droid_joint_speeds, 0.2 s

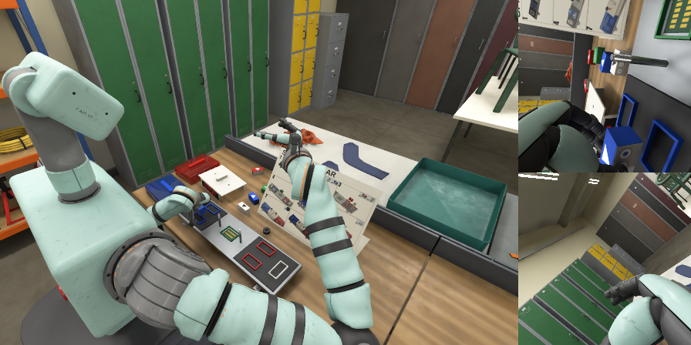R joints 37 62 -10 130 -110 34 -83, 412 -110 517, -5 99 12, 100 6 -4, 81, tips 13 -10 103, 18 89 104, 3 90 105. L joints 3 11 -33 127 6 -124 51, 354 207 100, 2 58 -82, -100 3 -1, 21, tips 13 -19 104, 18 -53 105, 3 -53 105. Torso joints 354. Base. Camera -43 -507 806, 59 57 -57, 69 -73 -1

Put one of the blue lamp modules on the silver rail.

[0.00, 0.00, -0.01, 0.00, -0.01, 0.00, 0.00, 0.00, 0.000, 0.000, 0.000, 0.000, 0.000, 0.000, 0.000, 0.000, 0.000, -0.12, -0.03, -0.16, -0.05, -0.17, 0.00, 0.17, 0.92, 0.000, 0.000, 0.000, 0.000, 0.000, 0.000, 0.000, 0.000, 0.000, 0.001, 0.000, 0.000, 0.00]
